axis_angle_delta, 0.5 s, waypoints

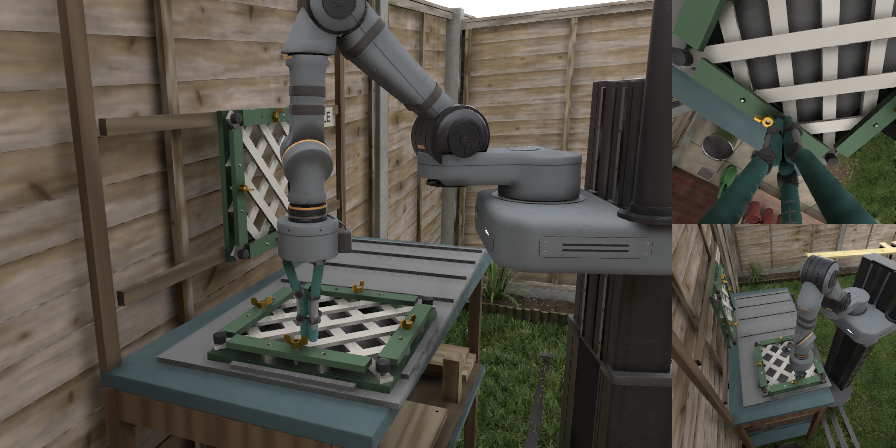R 446 115 80, 0 0 -100, -43 -90 0, 2. Base. Camera 298 1010 476, 11 -97 -22, -99 -11 -1

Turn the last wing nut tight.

position: 3.6 3.1 0.0; rotation: -0.04 0.18 0.98 1.4; gripper: 0.0
base: 0.0 0.0 0.0
